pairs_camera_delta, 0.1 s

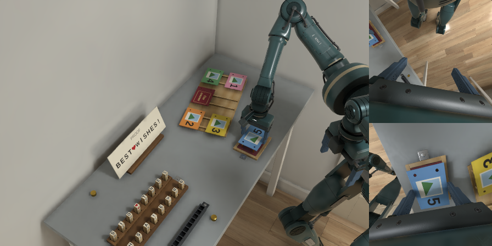R 267 49 1485, 0 70 72, -83 -39 39, 79. L 415 113 1049, 0 69 72, 32 68 -66, 110. Base. Camera 1155, 0 -69 -72

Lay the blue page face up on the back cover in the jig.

R: position x=+0 y=+2 z=+2 grip=-4 | L: position x=+0 y=+0 z=+0
